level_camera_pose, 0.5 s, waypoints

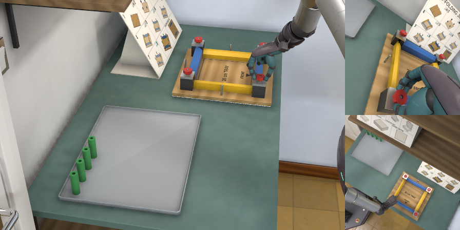R 301 861 1480, -1 100 0, -88 0 48, 23, tips 14 27 124, 24 65 125, 7 65 125, -10 43 56, -22 42 51. Base. Camera 1755, 0 57 82, 100 0 0
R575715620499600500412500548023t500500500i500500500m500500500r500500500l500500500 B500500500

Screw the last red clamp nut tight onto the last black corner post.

R575716620500600500482500598008t503520494i499492497m499490496
